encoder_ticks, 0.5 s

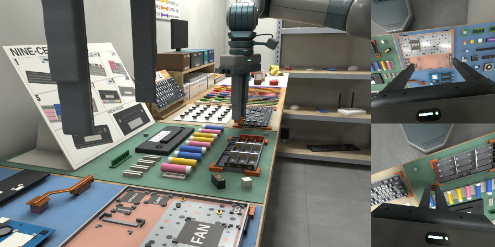R joints 103 29 -104 123 -84 78 -60, 477 -92 68, 0 -1 -100, 47 88 0, 14. L joints -26 123 24 100 118 -80 22, 530 496 214, 0 0 -100, 0 100 0, 128. Torso joints 602. Base. Camera 376 781 277, 27 -93 -26, -96 -28 -1
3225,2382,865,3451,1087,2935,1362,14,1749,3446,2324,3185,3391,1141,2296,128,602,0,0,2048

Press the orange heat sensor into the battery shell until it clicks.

3224,2309,851,3410,1088,2908,2012,8,1749,3446,2324,3186,3391,1141,2297,128,602,0,0,2048
